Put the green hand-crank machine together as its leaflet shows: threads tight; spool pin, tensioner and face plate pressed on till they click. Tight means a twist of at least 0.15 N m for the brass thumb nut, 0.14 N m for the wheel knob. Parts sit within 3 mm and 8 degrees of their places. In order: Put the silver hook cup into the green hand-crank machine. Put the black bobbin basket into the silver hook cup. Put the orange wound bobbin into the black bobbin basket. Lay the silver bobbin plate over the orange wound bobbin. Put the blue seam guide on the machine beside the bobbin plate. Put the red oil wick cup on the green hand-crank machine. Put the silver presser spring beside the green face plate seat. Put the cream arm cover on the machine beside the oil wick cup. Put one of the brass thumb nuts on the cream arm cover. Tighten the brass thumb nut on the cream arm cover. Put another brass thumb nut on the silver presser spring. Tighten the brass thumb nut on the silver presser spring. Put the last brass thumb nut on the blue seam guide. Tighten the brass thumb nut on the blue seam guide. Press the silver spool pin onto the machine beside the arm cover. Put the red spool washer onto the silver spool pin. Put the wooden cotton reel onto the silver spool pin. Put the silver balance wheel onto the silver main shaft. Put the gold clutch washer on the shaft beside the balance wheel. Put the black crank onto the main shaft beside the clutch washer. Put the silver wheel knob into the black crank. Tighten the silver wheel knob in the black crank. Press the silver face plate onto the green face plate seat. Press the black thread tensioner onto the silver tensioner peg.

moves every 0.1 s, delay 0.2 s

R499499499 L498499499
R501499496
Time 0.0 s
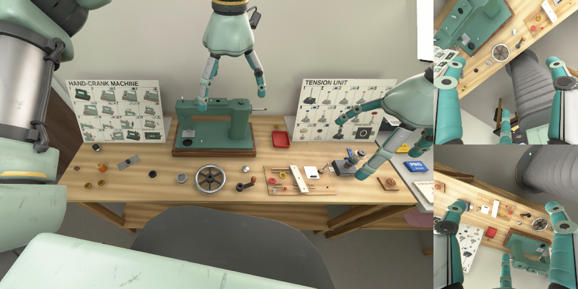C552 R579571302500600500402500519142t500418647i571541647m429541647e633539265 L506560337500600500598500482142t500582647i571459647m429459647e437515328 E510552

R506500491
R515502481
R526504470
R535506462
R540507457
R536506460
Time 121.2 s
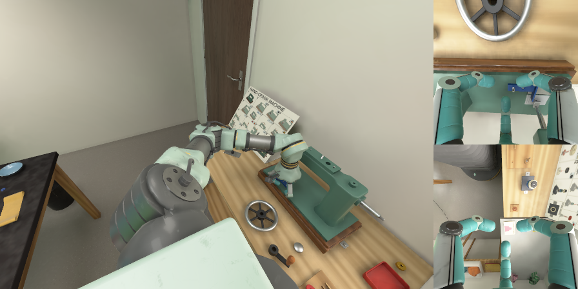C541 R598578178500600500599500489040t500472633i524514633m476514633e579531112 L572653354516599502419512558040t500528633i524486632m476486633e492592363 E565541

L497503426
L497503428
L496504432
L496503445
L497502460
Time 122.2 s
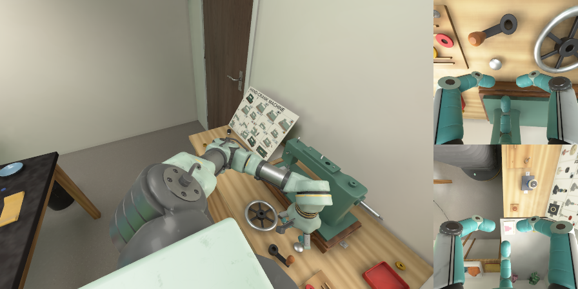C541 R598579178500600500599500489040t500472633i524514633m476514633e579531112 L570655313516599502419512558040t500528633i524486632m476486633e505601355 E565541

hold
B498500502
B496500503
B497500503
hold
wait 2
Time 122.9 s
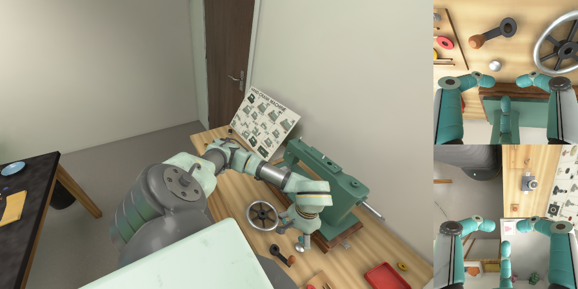C541 R598579178500600500599500489040t500472633i524514633m476514633e579531112 L570655313516599501419512558040t500528633i524486632m476486633e505602355 E565541

hold
hold
hold
hold
hold
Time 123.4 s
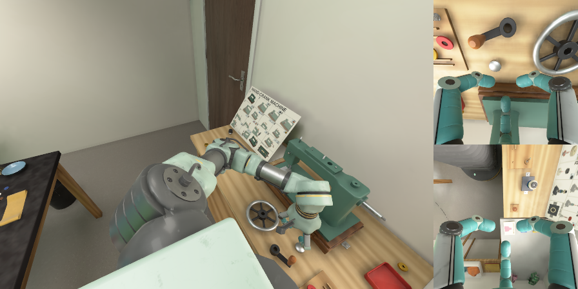C541 R598579178500600500599500489040t500472633i524514633m476514633e579531112 L570656313516599501419512558040t500528633i524486632m476486633e505602355 E565541

hold
hold
L499498498500502500500t500495500i496502500m505503500
L499496495501506500500
L499493489502512501500t500495500i496502500
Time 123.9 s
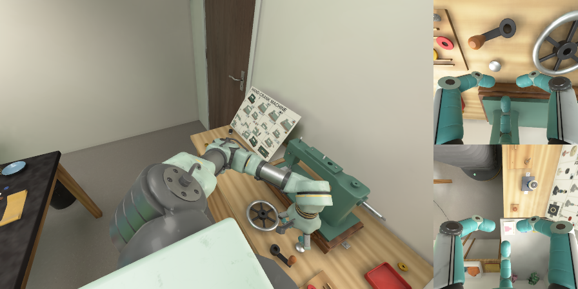C541 R598579178500600500599500489040t500472633i524514633m476514633e579531112 L570655313516599501419512558040t500528633i524486632m476486633e505602355 E565541

L499490484502517502500t500497500i496503500m504502500
L500489480503521502500t500497500i496503500m503502500
L500489477503524503500t500497500
L500489476503525502500t500500499i498501499m503502498e527483498
L500490475503526503500t500497498i495502498m506503497e528481498
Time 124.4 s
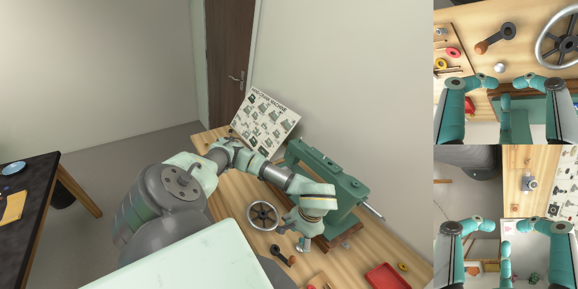C541 R598579178500600500599500489040t500472633i524514633m476514633e579531112 L570653309514599501429509570026t500521633i519489632m482490633e509600354 E565541

L499491475503525502500t500500499i499500500m501501500e528482496
L499492474503526503500t500498499i497502498m503502498e528486493
L499494474502526502500t500500501i502499501m497498501e528483493
L499495474502526503500m497498501e529483492
L499497474502526503500i502499502m497498502e528485490
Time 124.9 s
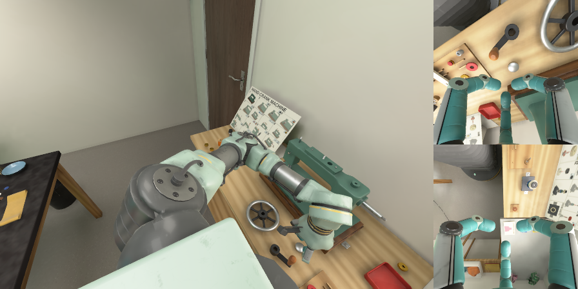C541 R598579178500600500599500489040t500472633i524514633m476514633e579531112 L570650299512599501456504590018t500519631i515491631m486492631e519594353 E565541

L498498473502526503500
L498499474502526502500
L498500474502525502500
L499501474501525502500
L499502474501526502500
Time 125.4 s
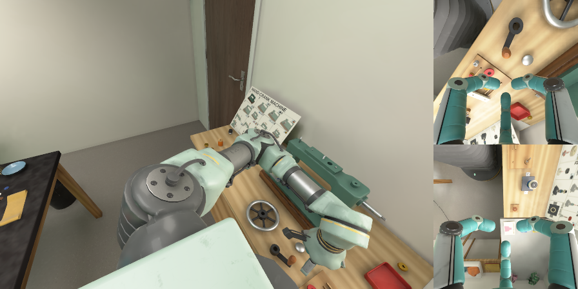C541 R598579178500600500599500489040t500472633i524514633m476514633e579531112 L570649289508600501490500600022t500519632i517490633m484491633e530589349 E565541

L499503474501526502500
L499504474501526502500
L499506475501526503500
L498507475501526503500
L498509476501526502500
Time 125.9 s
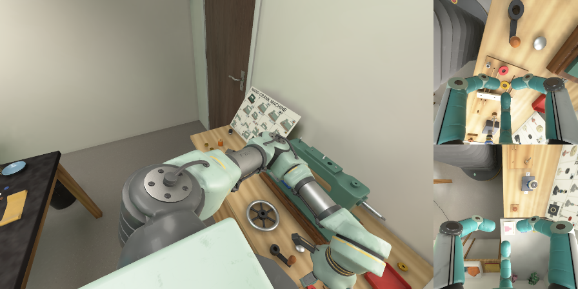C541 R598579178500600500599500489040t500472633i524514633m476514633e579531112 L570650278506600500525498597022t500519632i517490633m484491633e538587342 E565541

L498510476500526502500
L498511477500526502500
L498512478500525502500
L498514480500524502500
L498516482500521502500
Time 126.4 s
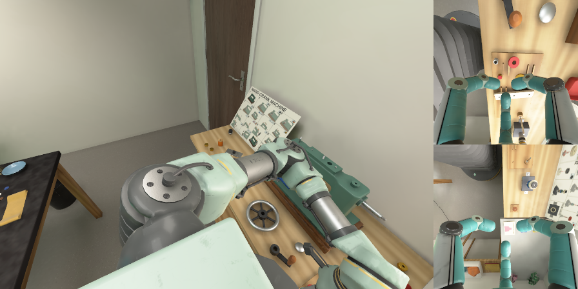C541 R598579179500600500599500489040t500472633i524514633m476514633e579531112 L569654269502600500557499582022t500519632i517490633m484491633e546587335 E565541

L498517487500516501500
L498516492500510500500
L499512496
L499507499
L499503500
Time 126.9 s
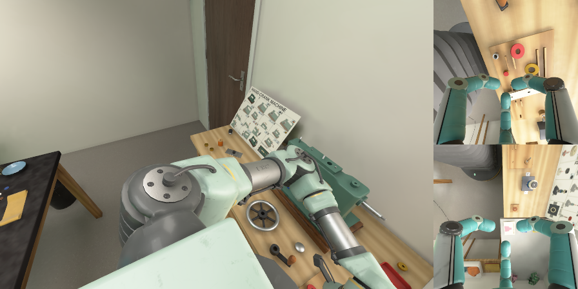C541 R598579179500600500599500489040t500472633i524514633m476514633e579531112 L569661262500600500577500564022t500519632i517490633m484491633e549589328 E565541

hold
hold
hold
hold
hold
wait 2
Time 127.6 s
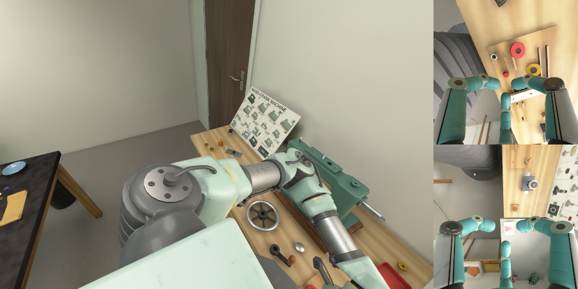C541 R598579179500600500599500489040t500472633i524514633m476514633e579531112 L569663262500600500578500563022t500519632i517490633m484491633e549590328 E565541

hold
L498499501
L498499502
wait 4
L499502500
L499506500
L499514500
L499520500
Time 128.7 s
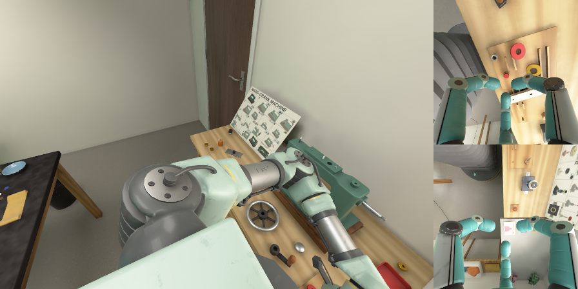C541 R598579179500600500599500489040t500472633i524514633m476514633e579531112 L569663262500600500578500563022t500519632i517490633m484491633e549590328 E565541

L500523500
L499523500
L499518500
L499513500
L499507500
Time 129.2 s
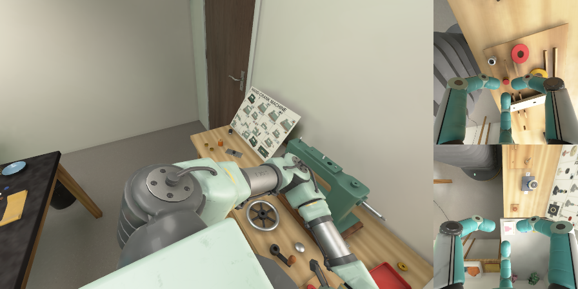C541 R598579179500600500599500489040t500472633i524514633m476514633e579531112 L569670262500600500578500563022t500519632i517490633m484491633e547595327 E565541

hold
hold
hold
Lt500495500i496503500m504502500
hold
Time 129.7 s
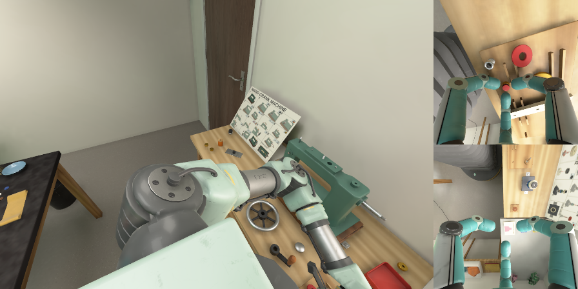C541 R598579179500600500599500489040t500472633i524514633m476514633e579531112 L569674262500600500578500563022t500519632i517490633m484491633e547597326 E565541

Lt500495500i495503500m504503500
Lt500496501i495502500m504503500
Lt500496501i495502500m504503500
Lt500496500i495503500m505502500
Lt500501500i498502500m500500499
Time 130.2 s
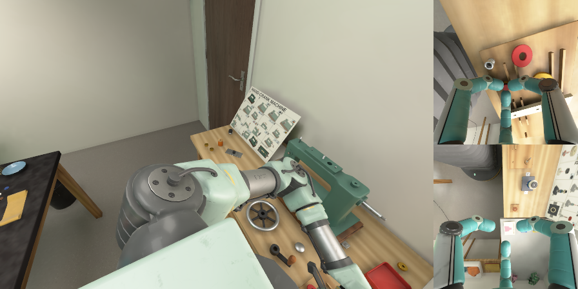C541 R598579179500600500599500489040t500472633i524514633m476514633e579531112 L569674262500600500578500563009t500512633i511494633m489494633e547597326 E565541

Lt500498498i497502497m503502497
Lt500496497i495503495m505503496
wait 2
Lt500495497i494503496m506504496
Li494503495m507504495
Lt500494496i493504495m508505495
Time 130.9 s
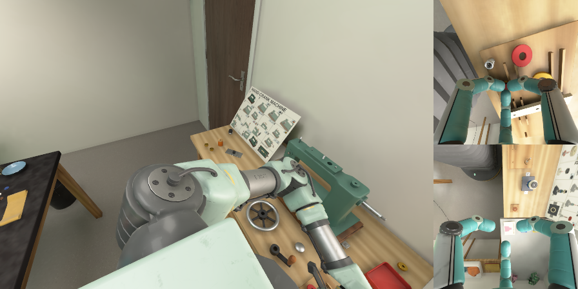C541 R598579179500600500599500489040t500472633i524514633m476514633e579531112 L569674262500600500578500563007t500512633i509495633m489494633e547597326 E565541

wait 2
L499498500
L499495501
L499488502
L500478505500499500500
L502465513500497500500
L505454523500494500500
L508446533499491500500
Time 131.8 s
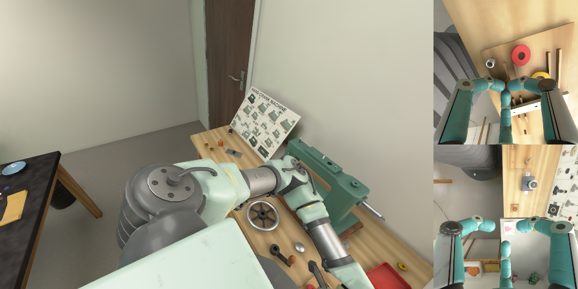C541 R598579179500600500599500489040t500472633i524514633m476514633e579531112 L569671262500600500578500563006t500511633i509495633m490494633e547596327 E565541

L511442541500489501500
L513442547500487501500
L514442550500486500500
L514444552500485500500t500495497i494503496m506505495
L515445554500485500500t500496497i495502496m505505496
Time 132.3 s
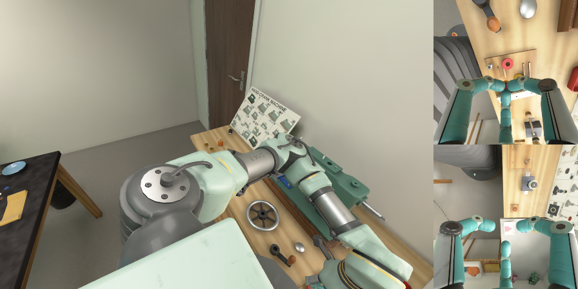C541 R598579179500600500599500489040t500472633i524514633m476514633e579531112 L573652274500600500570500572006t500511633i509495633m490494633e545582338 E565541

L515448556500485500500
L516450558500485500500
L516452559500485500500
L517453560500485500500
L518454561500485500500
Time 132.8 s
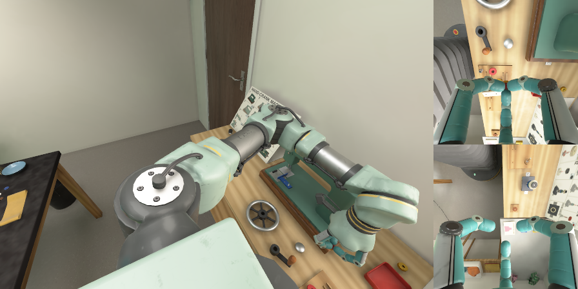C541 R598579178500600500599500489040t500472633i524514633m476514633e579531112 L580631295500600500554500584006t500512633i509495632m489495633e536567350 E565541

L518456562500485500500t500495497i495503497m506504495
L518458564500485500500
L518460565500485500500
L520464566501485500500m507504495
L521468566501485500500
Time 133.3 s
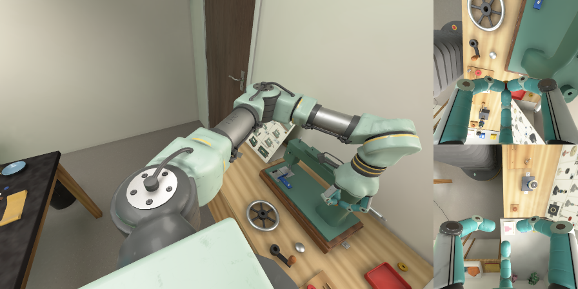C541 R598579178500600500599500489040t500472633i524514633m476514633e579531112 L588614319500600499536501593006t500512633i509495633m489495633e528555357 E565541

L522476565501485500500
L521485561500486499500t500494496i494504496m507505494
L516497548500489499500i494504495m508505494
L511505533501493499500
L505508518
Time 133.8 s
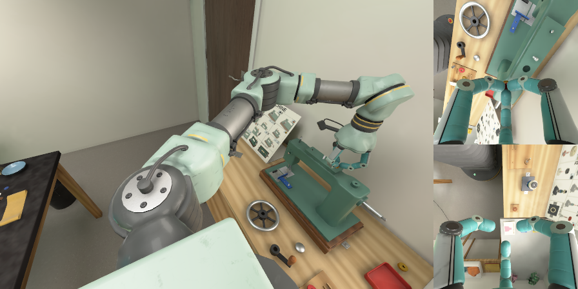C541 R598579178500600500599500489040t500472633i524514633m476514633e579531112 L597603344499600499516501599006t500512633i509495633m489494633e527547357 E565541

L502507509t500495496i495503496m507505494
Lt500496497i496503497m505504496
hold
hold
hold
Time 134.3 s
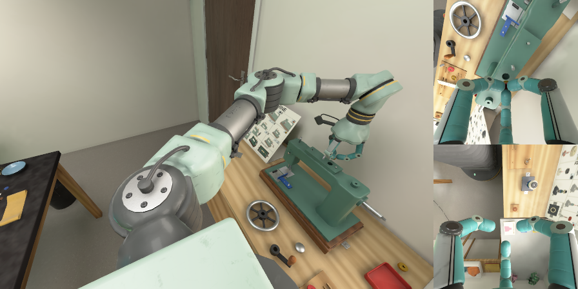C541 R598579178500600500599500489040t500472633i524514633m476514633e579531111 L600605353500600500510500599006t500512633i509495633m489495633e529548356 E565541

hold
hold
L498499499
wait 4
L498501500
L498504500
L498506500
L498507500
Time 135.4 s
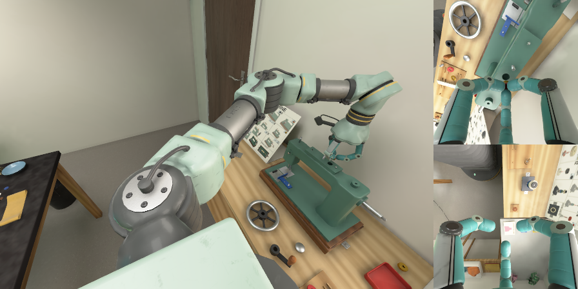C541 R598579178500600500599500489040t500472633i524514633m476514633e579531112 L600606352500600500510500599006t500512633i509495633m489495633e529548356 E565541

L499506500
L498506499
L498506499
L498507499
L498507500
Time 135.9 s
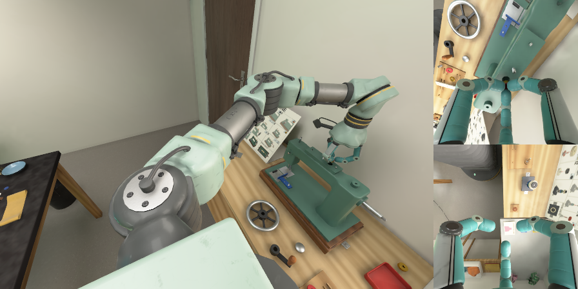C541 R598579178500600500599500489040t500472633i524514633m476514633e579531112 L600609352500600500510500599006t500512633i509495633m489495633e529550356 E565541

L499507500
L499507500
L499507500
L499506500t500495497i497503498m506504495
hold
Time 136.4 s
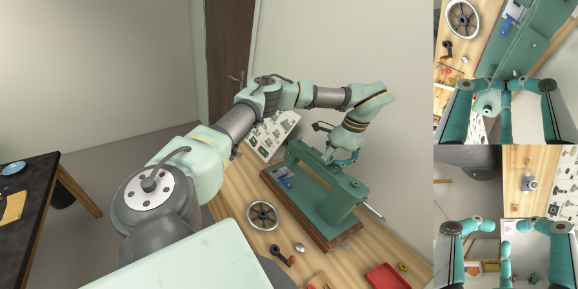C541 R598579178500600500599500489040t500472633i524514633m476514633e579531112 L600612352500600500510500599006t500512633i509495633m489495633e529552356 E565541

hold
hold
hold
hold
Li496502497m505504497
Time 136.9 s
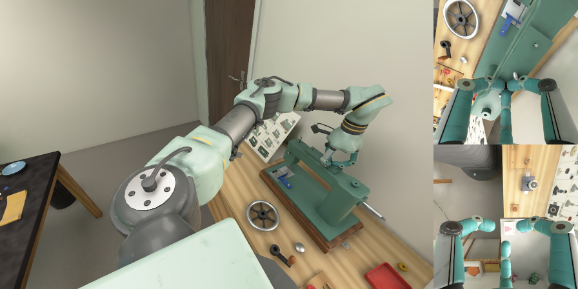C541 R598579178500600500599500489040t500472633i524514633m476514633e579531112 L600614352500600500510500599006t500511633i510495633m490494632e529553356 E565541

L498499500t500498499i498501499m502502499
Lt500501500i501500500m499500500
Lt500502500i502499500m498499500
Lt500504500i503498500m497498500
Lt500505500i504498500m496497500
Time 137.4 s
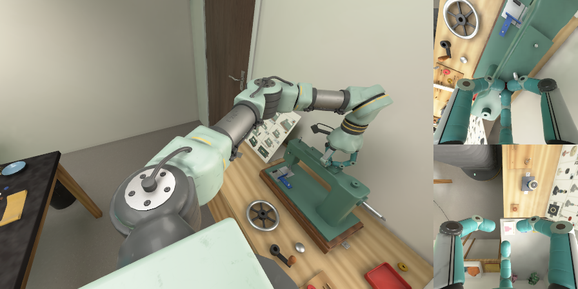C541 R598579178500600500599500489040t500472633i524514633m476514633e579531112 L600614352500600500510500599006t500512633i510495633m490495633e529553356 E565541

Lt500503500i503498500m498499500
hold
hold
L498497500
L498494500t500501500i502499500m499499500
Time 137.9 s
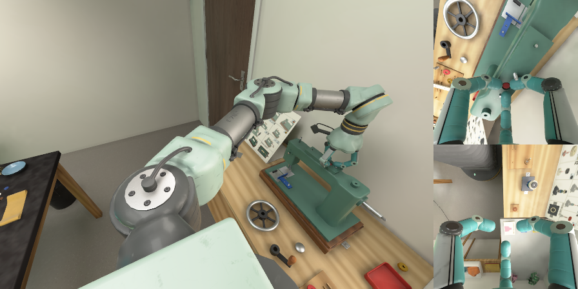C541 R598579178500600500599500489040t500472633i524514633m476514633e579531112 L600614352500600500510500599016t500517633i514493633m486493632e529553356 E565541

L498487500t500509500i509495500m492495500
L499479499t500511500i510494500m490494500
L499475499t500509500i508495499
L499476499
L498482500
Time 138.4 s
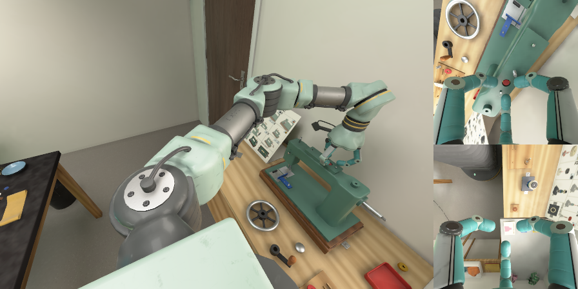C541 R598579178500600500599500489040t500472633i524514633m476514633e579531111 L600610352500600500510500599034t500526633i522488633m479488632e529552356 E565541

Lm499499500
hold
hold
hold
hold
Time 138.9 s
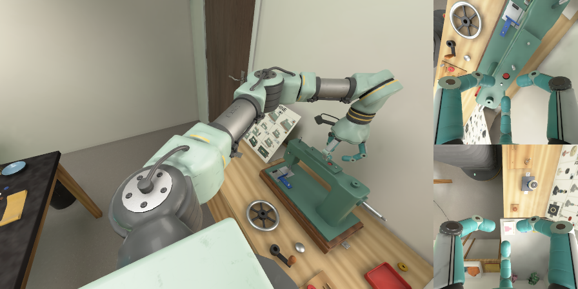C541 R598579178500600500599500489040t500472633i524514633m476514633e579531112 L600605352500600500510500599040t500528633i524486632m476486633e529548356 E565541

hold
L497497495500502500500t500494499i496502500m504502500
L495496489500506500500
L492493478500512500500t500495500i496502500m504502500
L488491468500518500500t500497500i496502500m504503500
L485491460500523500500t500498500i496502500m504503500
L483493455500525500500t500497500
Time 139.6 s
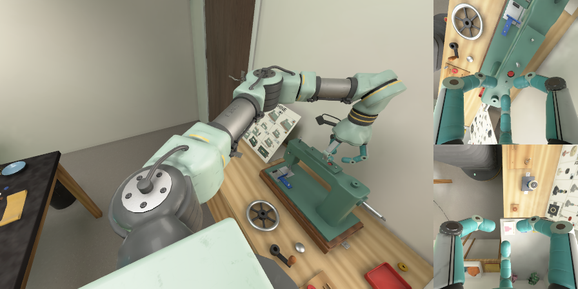C541 R598579178500600500599500489040t500472633i524514633m476514633e579531111 L599604348500600500517500598030t500522633i520488632m480488633e528547356 E565541

L481497453500526500500t500500499i498501499m502501499
L480501453499527500500t500497498i495503497m505502497
L480506454499527501500t500500499i499501500m502500500
L479510455499527501500t500498500i497501499m503502499
L479514456499527501500t500502502i502499502m498499502
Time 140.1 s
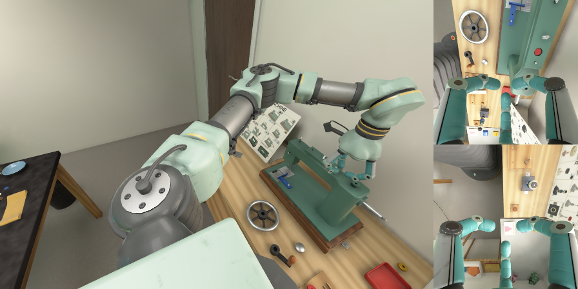C541 R598579178500600500599500489040t500472633i524514633m476514633e579531112 L592602331500600501549499587020t500519631i515491631m485491631e526545358 E565541

L478516457500527500500t500500501m498499501
L479519458500527500500
L479522459500527500500
L479525461499527500500
L479527462499527500500
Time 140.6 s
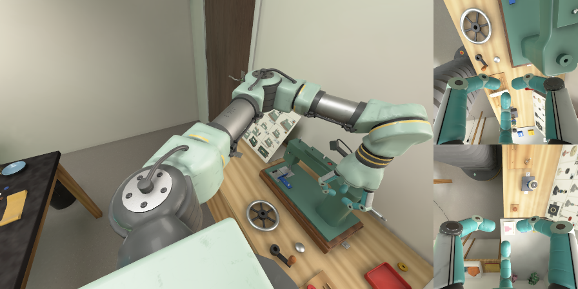C541 R598579178500600500599500489040t500472633i524514633m476514633e579531112 L584608315500600501577500564022t500519632i516491633m484491632e528548357 E565541

L480528463499527500500
L481529464500527500500
L481530465500527500500
L481532466500527500500
L482534467499527500500
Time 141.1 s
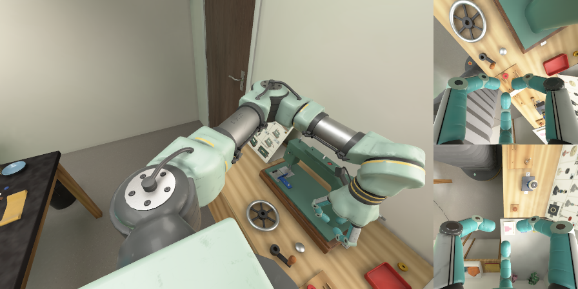C541 R598579178500600500599500489040t500472633i524514633m476514633e579531112 L577620300500600501595500532022t500519632i517491633m484491633e532554354 E565541

L483535469499527500500
L483536470499527500500
L483537471500527500500
L483538472500527500500
L484539472500527500500
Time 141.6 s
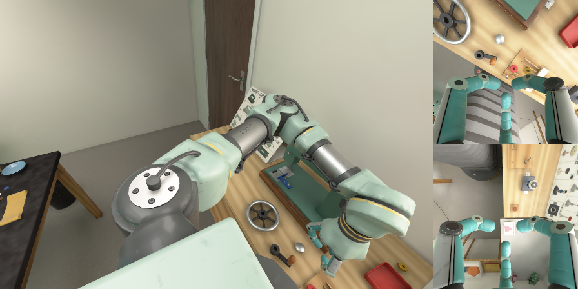C541 R598579178500600500599500489040t500472633i524514633m476514633e579531112 L570633287500600500600500495022t500519632i517491633m484491633e538561349 E565541

L484540473499527500500
L485540475499526500500
L486541477499525500500
L487539479500523499500
L489536484500519499500
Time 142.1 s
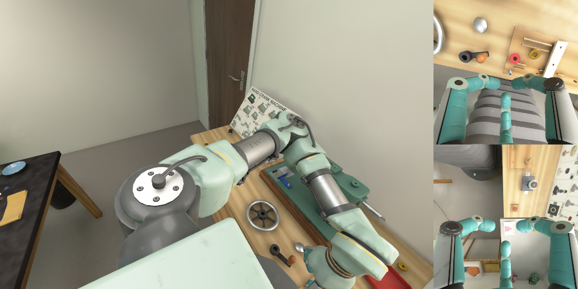C541 R598579178500600500599500489040t500472633i524514633m476514633e579531112 L565649277499600500592501460022t500519632i517491633m484491633e545571342 E565541

L492530489500513499500
L495521495
L497512498500503500500
L498505500
hold
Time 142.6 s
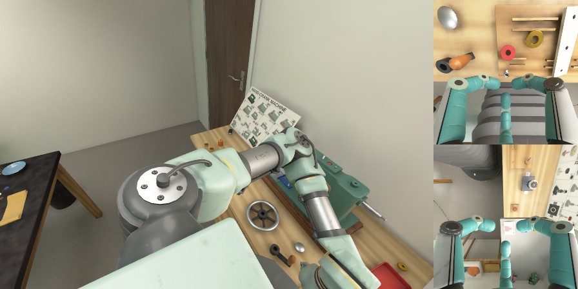C541 R598579179500600500599500489040t500472633i524514633m476514633e579531112 L562662272500600501582500442022t500519632i517491633m484491633e548579336 E565541

L499500500
hold
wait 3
L499502500
L499506500
L500514500
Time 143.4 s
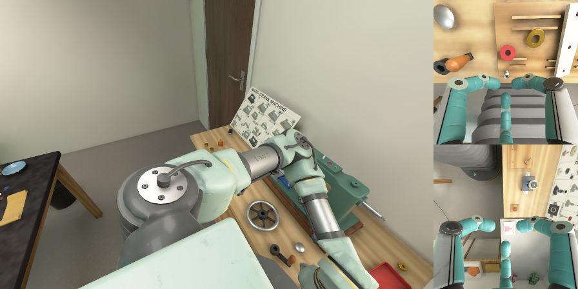C541 R598579179500600500599500489040t500472633i524514633m476514633e579531112 L562663272500600501581501442022t500519632i517491633m484491633e548580336 E565541

L500520500499500499500
L500523500
L499523501
L499519501
L499513501
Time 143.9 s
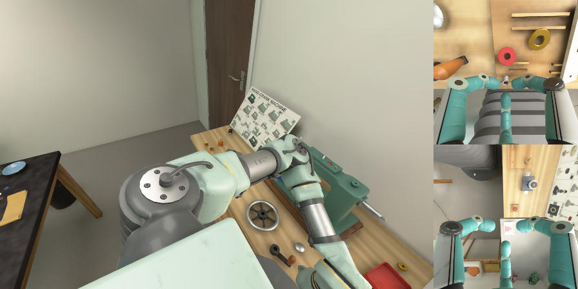C541 R598579179500600500599500489040t500472633i524514633m476514633e579531112 L562670271500600500581500442022t500519632i517491633m484491633e547584335 E565541

L499507500
L499503500
hold
hold
hold
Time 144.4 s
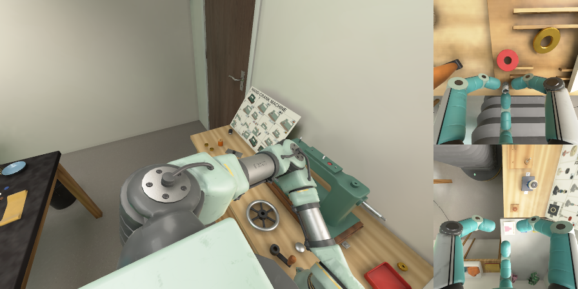C541 R598579179500600500599500489040t500472633i524514633m476514633e579531112 L562674272500600500581500442022t500519632i517491633m484491633e546588334 E565541

Lt500495500i496502500m504502500
hold
Lt500495500i495502500m504503500
Lt500496500i495503500m504503500
Lt500496500i496503500m504503500
Lt500499500i495503500m502501500
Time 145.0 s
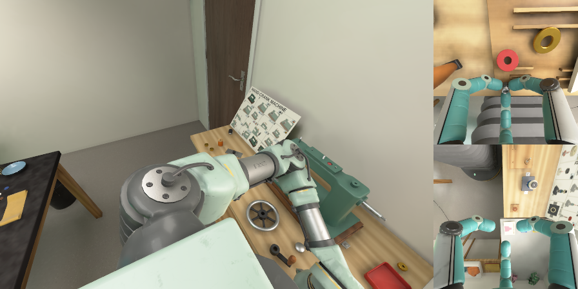C541 R598579179500600500599500489040t500472633i524514633m476514633e579531112 L562674272500600500581500442012t500514632i512493633m488493633e545588334 E565541

Lt500499499i498501498m503501498
Lt500497497i495503495m506503495
hold
hold
Lm505502497
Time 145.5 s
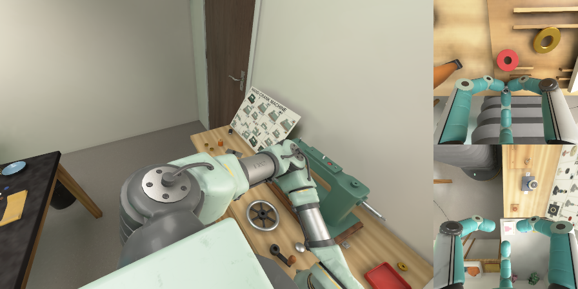C541 R598579179500600500599500489040t500472633i524514633m476514633e579531112 L562674272500600500581500442008t500512632i510494632m489494632e545588334 E565541

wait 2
L499497500
L499495500
L499487501
L499478503500498500500
L501465509500493500500
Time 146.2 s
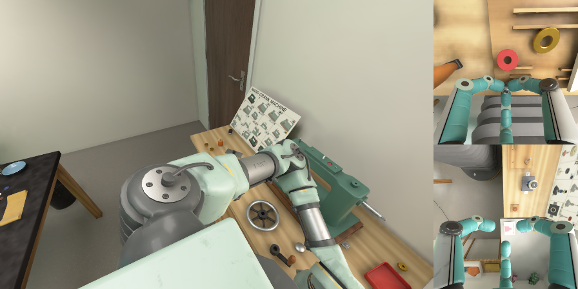C541 R598579179500600500599500489040t500472633i524514633m476514633e579531112 L562674271500600500581500442008t500512632i510494632m489494632e546588334 E565541

L502453516500487500500
L504445525500482500500
L506440531500478500500e486458529
L507439537500475500500
L507439541500474500500
